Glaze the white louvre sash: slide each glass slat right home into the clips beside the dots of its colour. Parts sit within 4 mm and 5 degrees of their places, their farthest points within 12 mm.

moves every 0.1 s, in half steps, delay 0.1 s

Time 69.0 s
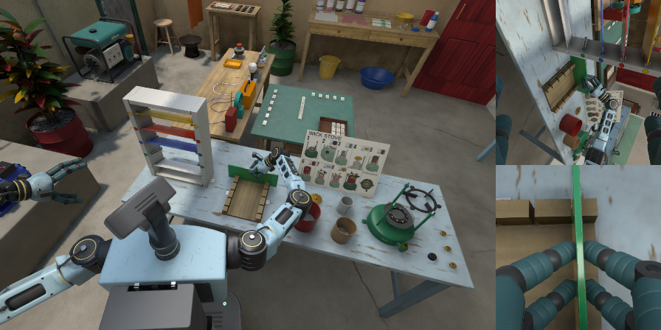C548 R519756465445581521529495596000t518493630i519509631m481509631r481493631e558703378 L369671376550555567526417549112t519566631i519434631m481434631r481566631e341689280

R501472497t500521488
R501450497
R499428496
R491412480504500499500
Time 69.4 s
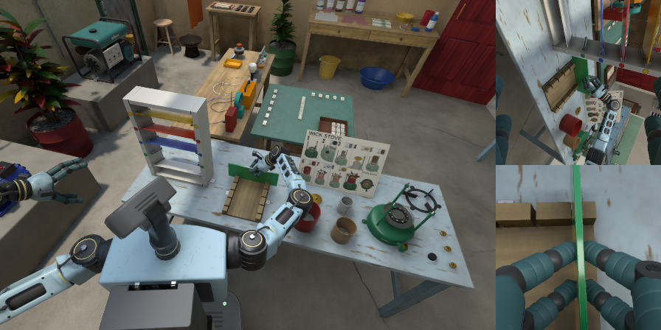C548 R519753465445581521529495596000t518493630i519509630m481508631r481493631e558702377 L369671376550555567526417549112t519566631i519434631m481434631r481566631e341689280

R479400454509500497500
R464398426518500496500
R453402400523500494500
R440412383530500493500
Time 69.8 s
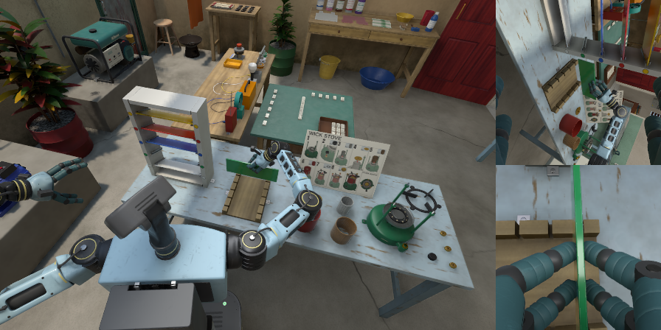C548 R516739459447581525529489595000t518493630i519509630m481508631r481493631e564697372 L369671376550555567526417549112t519566631i519434631m481434631r481566631e341690280

R428424373533498492500
R415438373535498491500
R402450376537498491500
R386462391537498491500e516484467
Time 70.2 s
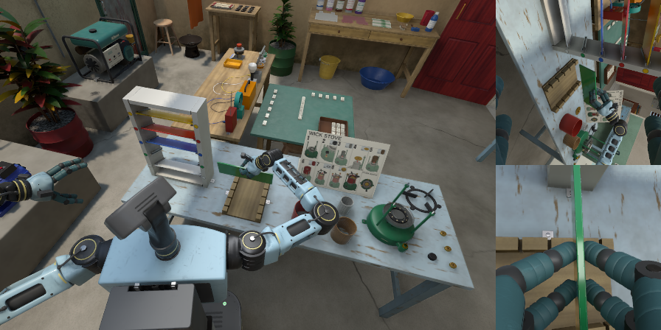C548 R506728441451578540528471592000t518493630i519509630m481508631r481493631e574693358 L369671376550555567526417549112t519566631i519434631m481434631r481566631e341689280

R369474409539498490500e499490503
R356486433539496490500e475496549
R348494456540496492500
R342498477540498492500
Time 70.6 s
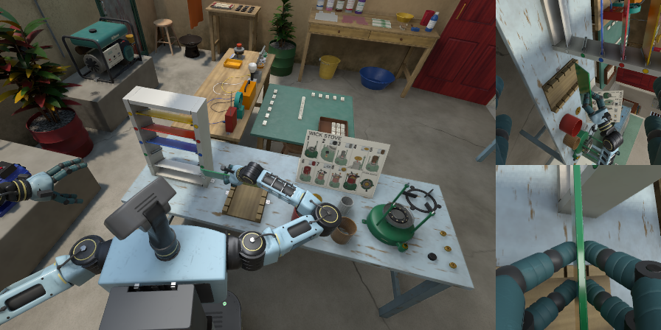C548 R487724429456572554525452584000t518493630i519509630m481508631r481493631e576692355 L369671376550555567526417549112t519566631i519434631m481434631r481566631e341689280

R342498492540498492500
R340498505540498492500
R340494511542498493500e362528625
R340494516542500493500e348526613
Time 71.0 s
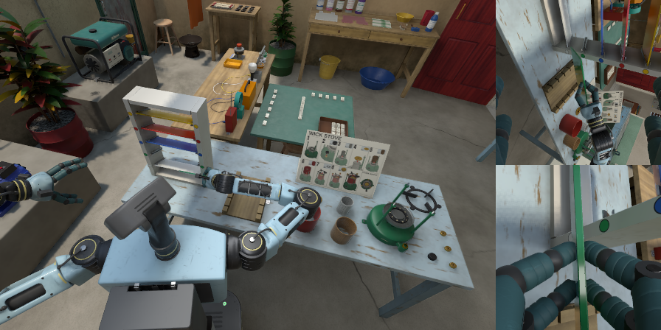C548 R463725428459562567522435573000t518493630i519509630m481508631r481493631e563695374 L369671376550555567526417549112t519566631i519434631m481434631r481566631e341689280

R340492518542500493500e341520596
R341492520542500491500e335516579
R343488519542500491500e335514560
R347486519542500491500e337508543
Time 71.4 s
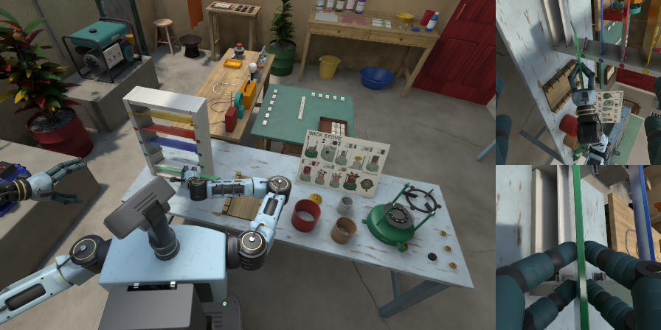C548 R439723432461548579519420557000t518493630i519509630m481508631r481493631e540698390 L369671376550555567526417549112t519566631i519434631m481434631r481566631e341689280

R353486517540500492500e341504526
R371486515535500491500t500520489e360498513
R397488510528500494500
R430490506519500495500
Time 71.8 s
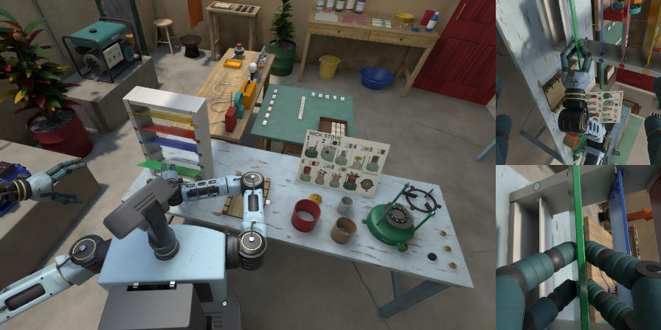C548 R417721435463533587515410541000t518493630i519509630m481508631r481493631e516699395 L369671376550555567526417549112t519566631i519434631m481434631r481566631e341689280

hold
hold
hold
hold
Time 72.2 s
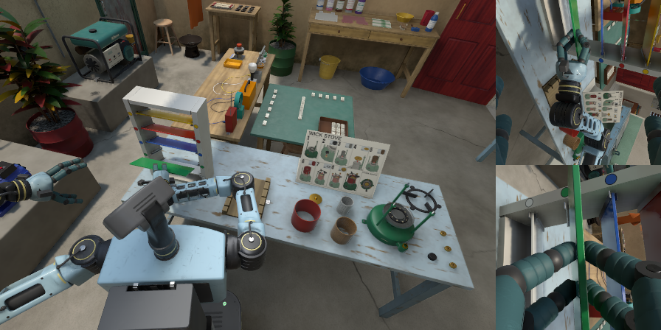C548 R410721435463528589514407535000t518493630i519509630m481508631r481493631e506699395 L369671376550555567526417549112t519566631i519434631m481434631r481566631e341689280

R502498499502500499500
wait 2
R509504512504496501500
R514512527507494502500
R520520544508492504500
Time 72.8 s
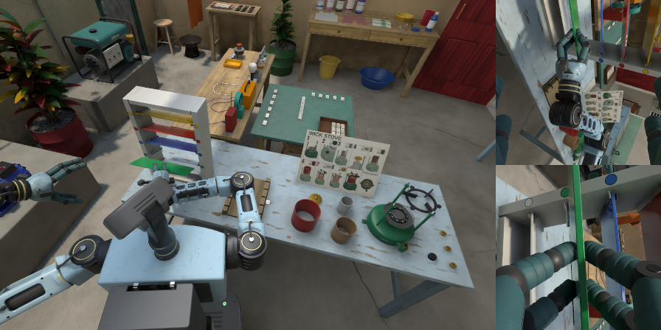C548 R410721436463528589514407535000t518493630i519509630m481508631r481493631e506699395 L369671376550555567526417549112t519566631i519434631m481434631r481566631e341690280

R523526551508492504500
R522526549506494504500e525512499
R520524542504498505500e516512498
R518522532504500505500e510510498
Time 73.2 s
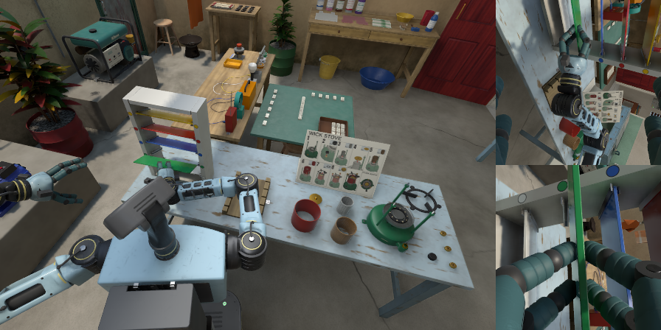C548 R412724443459524588514406532000t518493630i519509630m481508631r481493631e511701395 L369671376550555567526417549112t519566631i519434631m481434631r481566631e341690280

R518522525e510510498
R515520522
R511520526499500498500i500469479r500531478
R508518529499502496500
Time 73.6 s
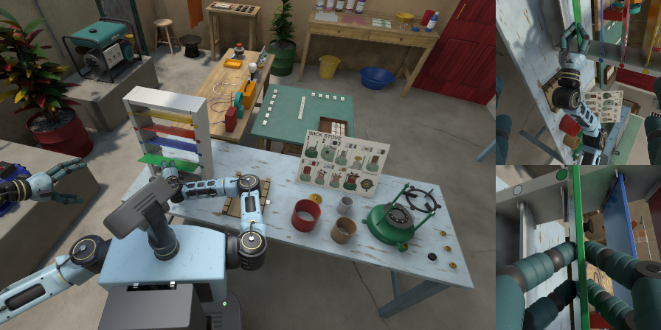C548 R414728448458522588516406531000t518493630i519509630m481508631r481493631e513703395 L369671376550555567526417549112t519566631i519434631m481434631r481566631e341690280

R505516532500504494500
R506516540500506494500
R508520550500508494500
R511524560499508496500e476506498
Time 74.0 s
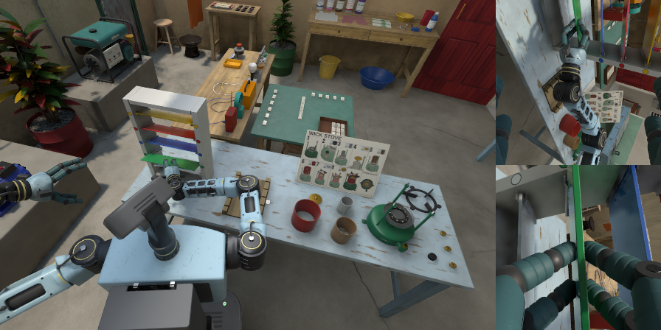C548 R415731453460523589514406531000t518493630i519509630m481508631r481493631e512704395 L369671376550555567526417549112t519566631i519434631m481434631r481566631e341690280

R515528565e482506498
R520530567e489504498
R522530566
R521526556
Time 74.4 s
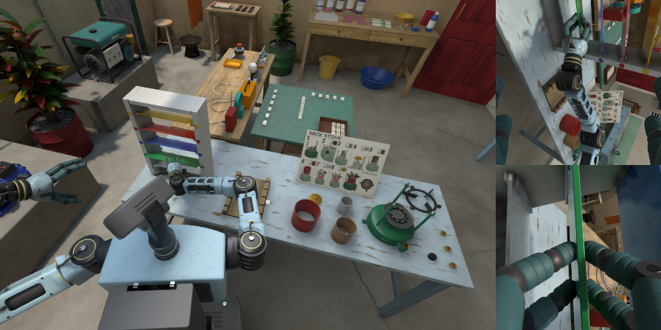C548 R417736463464525590513406531000t518493630i519509630m481508631r481493631e509705394 L369671376550555567526417549112t519566631i519434631m481434631r481566631e341690280

R517520547t501519490
R513514536
R510510528
R510508522
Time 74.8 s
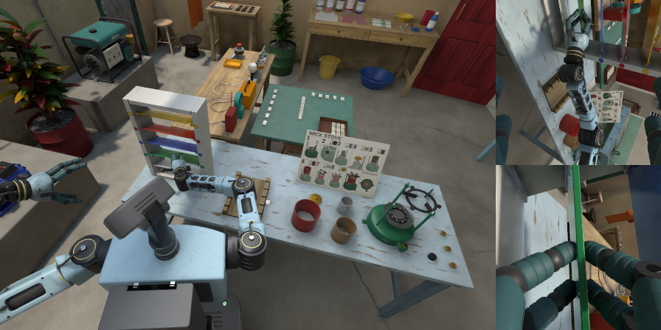C548 R419740471463525590513406532000t519493630i519509630m481508631r481493631e508706394 L369671376550555567526417549112t519566631i519434631m481434631r481566631e341690280

hold
hold
Rt500521488i500470480
hold
hold
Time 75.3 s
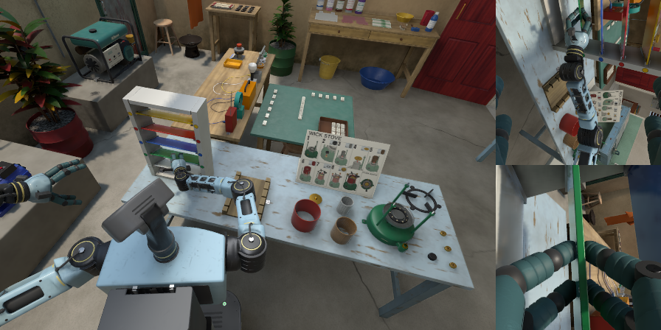C548 R419740472463524590513406531000t519494630i519509630m481508631r481493630e507707394 L369671375550555567526417549112t519566631i519434631m481434631r481566631e341689280

R508506516t500511495i500483492m500482491r500517491
R508504510t500499500i500499500m500500501r500500501
R506502504t500498500i500502500m500502500r500498500
R504498499t500496500i500504500m500504500r500496500
R498490482t500490500i500510499m500511499r500490499
